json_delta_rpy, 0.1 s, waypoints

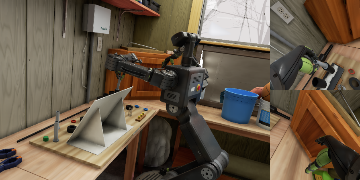R 385 -428 346, 0 0 -100, 100 0 0, 96, tips 15 -12 123, 21 106 124, 4 106 125, -13 107 122, -28 104 102. L 516 70 263, 19 -5 -98, -96 19 -19, 12, tips 15 -33 124, 24 -61 125, 6 -60 125, -10 -43 56, -22 -41 51. Base. Camera -572 1315 584, 58 -78 -24, -78 -62 12

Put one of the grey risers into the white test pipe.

{"right": {"position": {"x": -0.3, "y": 0.5, "z": 0.4}, "rotation": {"roll": -0.1, "pitch": 0.0, "yaw": 0.0}}, "left": {"position": {"x": 4.1, "y": -1.9, "z": -4.0}, "rotation": {"roll": 0.1, "pitch": 1.4, "yaw": 0.0}, "grip": 0.00, "thumb": {"thumb_x": 1.2, "thumb_y": -9.7, "thumb_z": -2.9}, "index": {"index_x": -0.8, "index_y": 3.8, "index_z": -1.0}, "middle": {"middle_x": 0.4, "middle_y": 5.6, "middle_z": -2.5}, "ring": {"ring_x": -0.2, "ring_y": -0.4, "ring_z": 0.5}, "little": {"little_x": 0.3, "little_y": 0.0, "little_z": -0.1}}, "base": {"forward": -0.3, "left": 0.3, "turn_left": 0.0}}
